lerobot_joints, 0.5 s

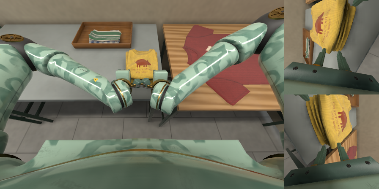R joints 104 17 -116 137 76 -127 81, 437 -67 900, 78 -1 -63, 63 0 78, 36. L joints 93 22 -107 137 74 -132 73, 437 68 898, 76 0 -65, -65 0 -76, 36. Torso joints 255. Base. Head 0 63. Camera 165 0 1269, 45 0 -89, 0 -100 0
{"right_j1.pos": 104.0, "right_j2.pos": 16.6, "right_j3.pos": -116.5, "right_j4.pos": 136.9, "right_j5.pos": 76.3, "right_j6.pos": -126.9, "right_j7.pos": 80.9, "right_grip.pos": 33, "left_j1.pos": 93.4, "left_j2.pos": 22.1, "left_j3.pos": -107.1, "left_j4.pos": 137.1, "left_j5.pos": 74.3, "left_j6.pos": -132.2, "left_j7.pos": 72.9, "left_grip.pos": 33, "t1.pos": 255.0, "forward.pos": 0.0, "left.pos": 0.0, "turn_left.pos": 0.0, "pan.pos": 0.0, "tilt.pos": 62.9}

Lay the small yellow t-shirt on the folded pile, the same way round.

{"right_j1.pos": 111.4, "right_j2.pos": 28.8, "right_j3.pos": -102.9, "right_j4.pos": 137.9, "right_j5.pos": 93.1, "right_j6.pos": -111.4, "right_j7.pos": 58.1, "right_grip.pos": 46, "left_j1.pos": 101.1, "left_j2.pos": 31.3, "left_j3.pos": -93.8, "left_j4.pos": 137.7, "left_j5.pos": 94.5, "left_j6.pos": -119.7, "left_j7.pos": 55.6, "left_grip.pos": 47, "t1.pos": 255.0, "forward.pos": 0.0, "left.pos": -0.1, "turn_left.pos": 0.0, "pan.pos": 0.0, "tilt.pos": 62.9}
